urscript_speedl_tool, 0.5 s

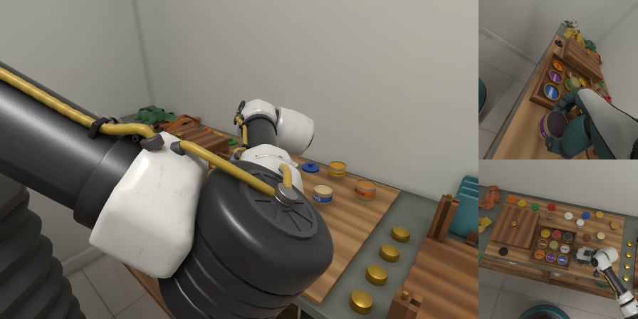R 7 373 524, -1 100 0, -60 0 80, 43, tips 15 17 124, 24 76 126, 6 75 125, -10 42 56, -22 42 51. Base. Camera 456, -2 45 89, 100 3 0

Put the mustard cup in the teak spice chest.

speedl(in_tool([0.048, 0.221, -0.020, 0.00, 0.00, 0.00]), a=5)
rq_move(180)
set_thumb([0.000, 0.000, 0.000])
set_index([0.000, 0.000, 0.000])
set_middle([0.000, 0.000, 0.000])
set_ring([0.000, 0.000, 0.000])
set_little([0.000, 0.000, 0.000])
set_base([0.000, 0.000, 0.000])
